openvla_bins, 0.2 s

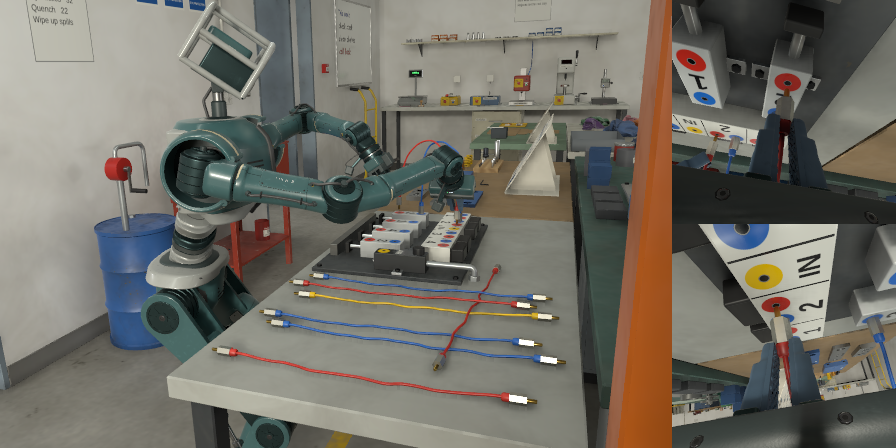R 325 -48 1545, 29 49 82, -93 -6 36, 11. L 181 -95 1710, 55 83 2, 36 -26 90, 10. Base. Camera 469, -3 -97 -26

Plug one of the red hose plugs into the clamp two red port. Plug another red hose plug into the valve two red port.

128 134 130 128 128 128 0 128 128 128 128 128 128 0 128 128 128
